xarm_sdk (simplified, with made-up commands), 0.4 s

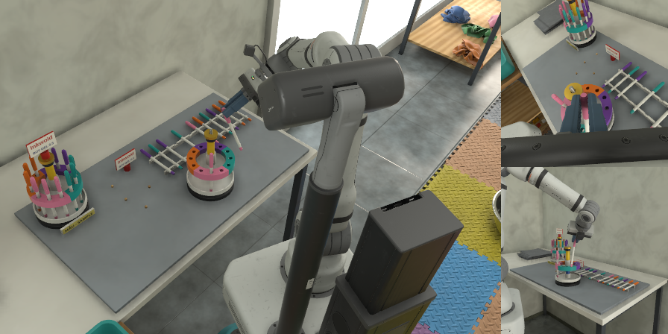R 437 82 247, 3 80 -61, 97 -18 -19, 9. Base. Camera -465 499 1033, 62 -35 -70, -43 -90 6
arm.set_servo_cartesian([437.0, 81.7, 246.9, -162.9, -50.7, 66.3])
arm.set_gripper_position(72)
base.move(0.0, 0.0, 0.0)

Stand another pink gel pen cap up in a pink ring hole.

arm.set_servo_cartesian([379.1, 108.8, 272.3, -170.3, -66.0, 82.1])
arm.set_gripper_position(50)
